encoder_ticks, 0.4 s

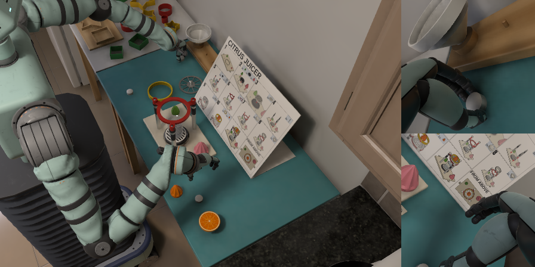R joints -1 33 3 125 60 -96 40, 393 -318 932, 1 0 -100, 99 10 1, 68, tips 13 -1 105, 18 79 105, 3 79 105. L joints 74 29 -118 43 80 -48 113, 625 293 813, 0 0 -100, -77 -64 0, 22, tips 12 -21 105, 18 -56 106, 3 -56 106. Torso joints 332. Base. Camera 93 -875 1999, 28 52 -81, 88 -48 -1
2039,2425,2080,3471,2726,954,2506,68,13,-1,105,18,79,105,3,79,105,2894,2375,703,2539,2955,1506,3338,22,12,-21,105,18,-56,106,3,-56,106,332,0,0,2048

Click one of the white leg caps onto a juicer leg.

2039,2425,2080,3471,2727,954,2506,68,13,-2,105,18,79,105,3,79,105,2909,2390,703,2570,2951,1495,3353,5,13,-32,101,18,-49,103,3,-55,103,332,0,0,2048
